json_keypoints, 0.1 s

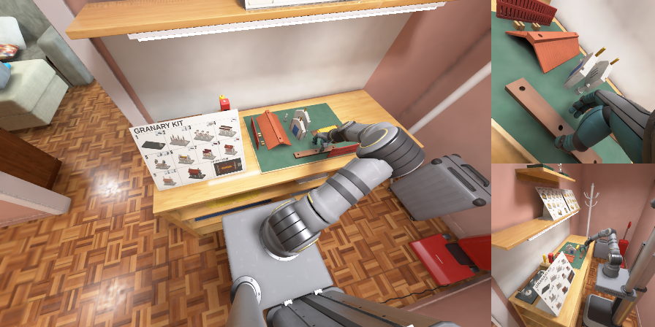R 408 -347 52, -12 0 -99, 99 -3 -12, 45, tips 12 11 105, 18 68 106, 3 68 106. Base. Head -15 58. Camera 6 140 716, 51 -14 -85, -26 -97 0
{"arm": {"points": [422.1, -347.6, 171.4, 375.9, -346.4, 56.0, 440.5, -348.2, 48.4], "thumb": [12.4, 10.6, 104.9], "index": [17.5, 68.0, 105.6], "middle": [3.1, 68.5, 105.5]}, "base": [0.0, 0.0, 0.000], "head": [-0.261, 1.011]}

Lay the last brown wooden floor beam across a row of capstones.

{"arm": {"points": [422.2, -349.2, 153.0, 375.0, -347.2, 38.0, 439.8, -349.5, 29.9], "thumb": [12.6, 10.3, 104.9], "index": [17.5, 68.2, 105.6], "middle": [3.2, 68.5, 105.5]}, "base": [0.1, -0.2, 0.000]}
